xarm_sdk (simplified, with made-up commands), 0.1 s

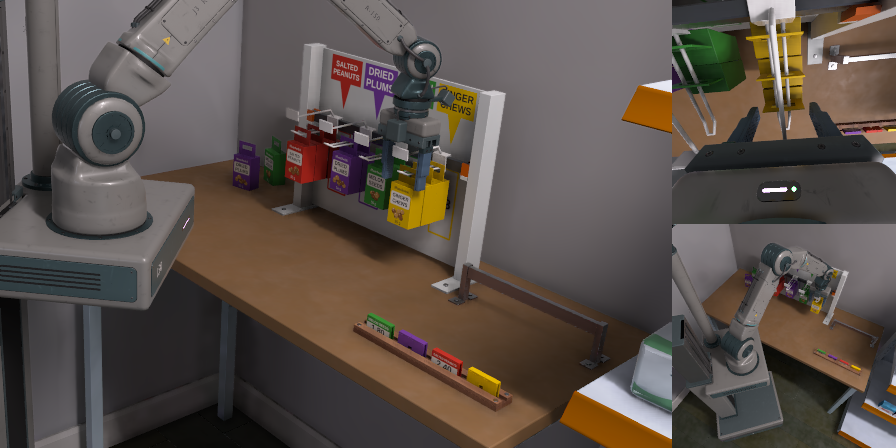R 549 265 206, 0 0 -100, 72 -69 0, 72. Base. Camera 458 -1290 707, -2 93 -36, 100 5 8
arm.set_servo_cartesian([548.7, 264.9, 206.3, 179.9, 0.0, 46.3])
arm.set_gripper_position(555)
base.move(0.0, 0.0, 0.0)

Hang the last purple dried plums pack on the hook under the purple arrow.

arm.set_servo_cartesian([514.8, 237.7, 212.2, 179.9, 0.0, 44.8])
